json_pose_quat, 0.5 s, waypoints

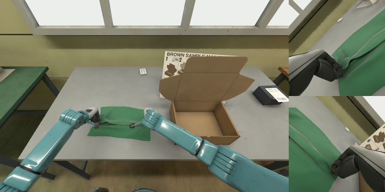R 481 -18 836, -1 0 -100, 100 -2 -1, 0, tips 14 36 124, 21 47 124, 4 47 125. L 485 272 835, 0 0 -100, -100 2 0, 0, tips 15 -37 125, 23 -51 126, 4 -50 126. Base. Head 0 48. Camera 114 0 1466, 67 0 -74, 0 -100 0
{"right": {"position": [0.481, -0.018, 0.836], "rotation": [0.003, -0.714, -0.700, 0.002], "gripper": 0.000, "thumb": [0.014, 0.036, 0.124], "index": [0.021, 0.047, 0.124], "middle": [0.004, 0.047, 0.125]}, "left": {"position": [0.485, 0.272, 0.835], "rotation": [0.002, 0.701, -0.713, 0.001], "gripper": 0.000, "thumb": [0.015, -0.037, 0.125], "index": [0.023, -0.051, 0.126], "middle": [0.004, -0.050, 0.126]}, "base": [0.000, 0.000, 0.000], "head": [0.001, 0.840]}

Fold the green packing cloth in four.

{"right": {"position": [0.482, -0.020, 0.851], "rotation": [-0.002, -0.714, -0.700, 0.003], "thumb": [0.019, 0.071, 0.108], "index": [0.018, 0.026, 0.114], "middle": [0.005, 0.036, 0.119]}, "left": {"position": [0.483, 0.273, 0.851], "rotation": [0.003, 0.701, -0.713, -0.001], "thumb": [0.020, -0.073, 0.107], "index": [0.019, -0.027, 0.114], "middle": [0.005, -0.038, 0.119]}}
